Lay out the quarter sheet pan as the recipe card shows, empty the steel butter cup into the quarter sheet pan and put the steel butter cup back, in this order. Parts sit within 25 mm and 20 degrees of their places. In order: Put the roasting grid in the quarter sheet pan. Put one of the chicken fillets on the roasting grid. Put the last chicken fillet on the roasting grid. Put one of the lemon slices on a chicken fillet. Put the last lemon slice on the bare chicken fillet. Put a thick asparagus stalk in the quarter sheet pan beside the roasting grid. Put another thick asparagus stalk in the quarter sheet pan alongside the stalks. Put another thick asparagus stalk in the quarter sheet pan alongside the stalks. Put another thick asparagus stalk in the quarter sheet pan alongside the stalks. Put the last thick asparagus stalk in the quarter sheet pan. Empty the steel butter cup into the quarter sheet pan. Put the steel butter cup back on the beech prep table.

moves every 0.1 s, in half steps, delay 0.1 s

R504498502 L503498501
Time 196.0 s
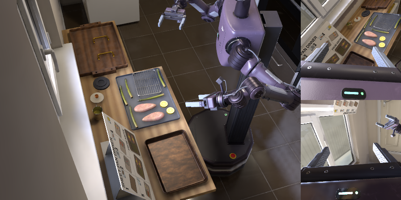C551 R524802623468507406594491467110e594849714 L547806496421550536558542569110e661808502

B502496505
R501500502 L502498503 B509486519
B518474537
R495502512 B525463551
B529457559
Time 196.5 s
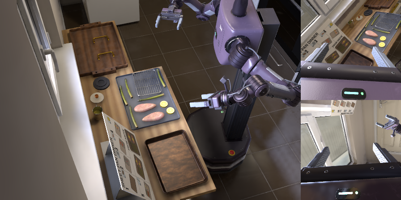C551 R519802622475507403596491475110e584849718 L552806497418549530552542574110e664808510

B530456560
B528460555
B522469544
B514480529
hold
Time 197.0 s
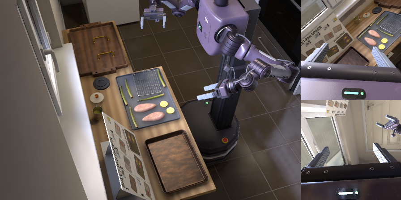C551 R501803622495507400599490495110e546849728 L558806507414550513537542583110e667808541

hold
hold
hold
hold
hold
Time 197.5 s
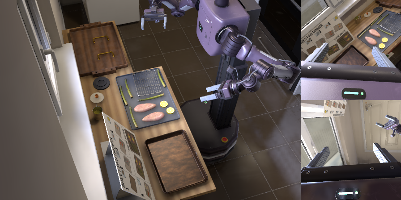C551 R502802620496507400599491495110e543849728 L561806505414550512536542583110e668808543

hold
hold
hold
hold
R506518499 L486508515
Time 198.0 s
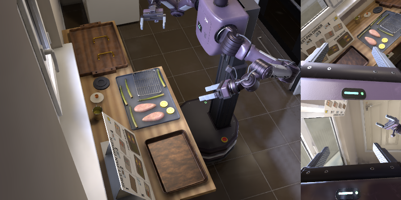C551 R502802621496507400599491495110e543849728 L560806506414550512536542583110e667808543

R511536496503500501500 L469518530499502498500
R517544493513496499500 L454530545500506496500
R519546493522494499500 L444538556499510491500
R518550494529492497500 L436544561500514488500e474494455
R519554493531490498500 L433546564500516488500
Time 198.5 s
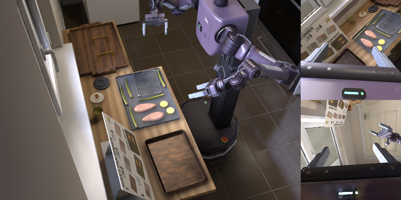C551 R505813619499519402599490497110e544848730 L548814516418554517543540581110e665809540

R518554494532492500500 L433544564498516489500
R520554495532492500500e455458510 L434546566497514488500
R521554497532490500500e451450512 L434546566497514488500
R520554498532490500500e448448507 L434546566497516488500
R520554498532492500500e448454493 L433546564497514488500
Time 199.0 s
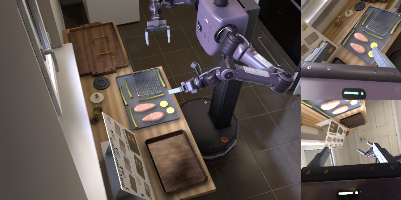C551 R510829616508548413599489503110e532837733 L529827534428564528559535572110e653803523

R520552498533492501500e446460483 L432546563497514488500
R520552498533492501500e446468471 L435544563498514489500
R520552498532490502500e448474463 L435544563497514490500
R521552500532490502500e450474457 L435546563496516489500
R519550501532492502500e451474452 L432544563496516489500
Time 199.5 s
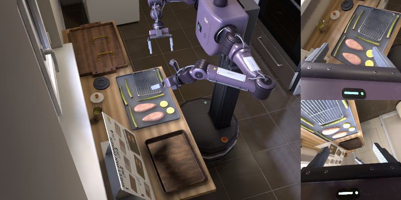C551 R515844615514572432599489508110e518826728 L510840551441572536573529562110e626794506

R518550499532492502500e453470447 L432546563496514489500
R518550499533490504500e451456448 L433544564494514490500
R521550500533490504500e452448445 L435544563494514490500
R519550501533492504500e456446440 L434544562494514490500
R519548501531492505500e462446434 L434546562494514490500
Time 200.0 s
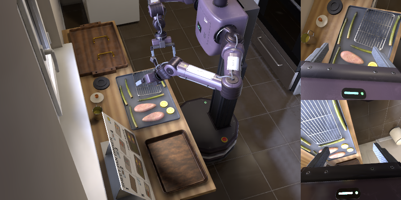C551 R519857614516589456599488512110e504816714 L492852567453579539583523551110e590790503

R519548501531490505500e467446427 L432544563494516490500
R517548502532490507500e472450417 L432544563494516490500
R516548500532492507500e479456413 L434544562494514490500
R516546500532492507500e487462410 L433544560492514491500
R516544500530492508500e495466408 L435546559493514492500
